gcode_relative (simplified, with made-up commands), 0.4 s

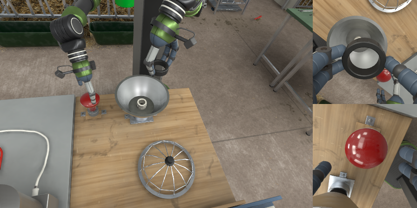R 612 -73 143, 0 0 -100, -67 -75 0, 93, tips 0 -56 145, 12 54 147, -12 55 147. L 595 188 350, 0 0 -100, 92 -40 0, 49, tips 0 33 145, 12 -32 146, -12 -33 146. Base. Camera 1019 250 715, -61 -7 -79, -26 96 12

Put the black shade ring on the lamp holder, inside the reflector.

T1 G91 G1 X0.9 Y-0.9 Z-0.6 A0.0 B0.0 C0.0 S94.0
T2 G91 G1 X1.1 Y-1.1 Z-0.4 A0.0 B0.0 C0.0 S33.8
